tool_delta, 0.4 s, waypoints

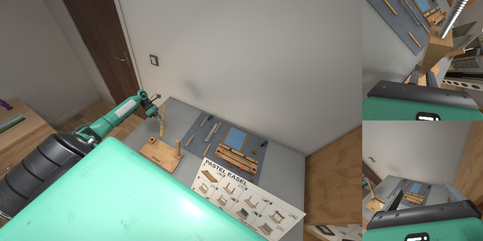R 509 257 58, 11 43 89, 99 -2 -12, 110. L -126 668 546, 60 71 -38, -1 -46 -89, 18. Base. Head 32 50. Camera 865, 0 77 64, 100 0 0

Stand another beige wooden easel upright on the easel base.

R500500500 L439509479500500551482 B500500500
